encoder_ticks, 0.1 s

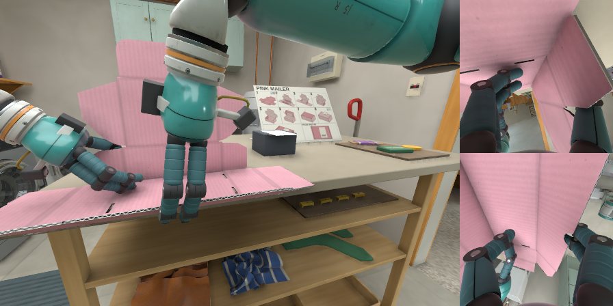R joints 97 45 -67 123 -110 82 88, 421 10 47, 27 24 -93, -94 -14 -30, 73, tips 0 -44 145, 12 47 146, -12 46 146. L joints 72 71 -58 109 -84 34 47, 543 102 33, 34 -71 -62, 94 18 30, 46, tips 0 33 145, 12 -29 146, -12 -32 146. Torso joints 427. Base. Head -13 15. Camera 191 -20 150, 95 -21 -25, -22 -98 0
3152,2563,1282,3449,793,2983,3052,73,0,-44,145,12,47,146,-12,46,146,2869,2857,1389,3284,1091,2430,2585,46,0,33,145,12,-29,146,-12,-32,146,427,0,0,2048,1905,2213

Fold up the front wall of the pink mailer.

3177,2524,1311,3346,868,2991,3036,57,0,-45,145,12,40,147,-12,42,147,2860,2850,1376,3278,1065,2421,2586,52,0,29,145,12,-47,150,-12,-32,147,426,0,0,2048,1905,2213
